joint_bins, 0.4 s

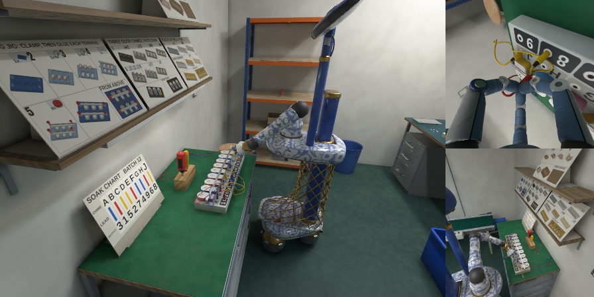R joints -98 67 -50 107 -9 44 0, 419 223 110, 54 -63 -56, 49 77 -40, 1, tips 0 -9 133, 6 4 129, -8 6 133. Torso joints 590. Base. Camera 118 1664 837, 24 -87 -43, -96 -27 0

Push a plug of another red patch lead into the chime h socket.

128 134 129 126 133 126 128 0 128 128 128 128 128 128 128 128 128 128 128 128 128
